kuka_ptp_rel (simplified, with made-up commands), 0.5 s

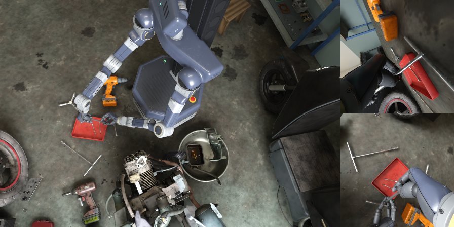R joints 0 51 -41 42 26 -77 57, 591 -49 205, -37 31 -88, 79 -40 -47, 0, tips 12 60 116, 20 40 122, 2 54 127, -11 41 118, -28 49 109. L joints 21 39 -113 51 72 16 -97, 517 -35 89, 88 -13 -46, 23 96 16, 0, tips 16 -42 123, 21 -51 126, 3 -49 123, -12 -53 121, -28 -51 109. Torso joints 22. Base. Camera 555 568 1641, -29 -25 -92, -83 54 11

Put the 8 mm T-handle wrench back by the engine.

R: PTP_REL {A1 -0.78, A2 9.34, A3 2.87, A4 -5.07, A5 2.00, A6 -4.44, A7 -3.86}
R: SET_thumb({thumb_x -9.8, thumb_y -31.1, thumb_z 25.0})
R: SET_index({index_x 3.1, index_y 23.5, index_z 15.3})
R: SET_middle({middle_x -3.4, middle_y 21.6, middle_z 12.2})
R: SET_ring({ring_x -0.1, ring_y 0.6, ring_z 0.2})
L: PTP_REL {A1 -0.02, A2 0.02, A3 -0.05, A4 -0.04, A5 -0.03, A6 0.05, A7 0.09}
L: SET_middle({middle_x 0.4, middle_y 2.9, middle_z -2.5})
L: SET_ring({ring_x -0.8, ring_y -1.1, ring_z 0.5})
L: SET_little({little_x -0.3, little_y -1.0, little_z -0.2})
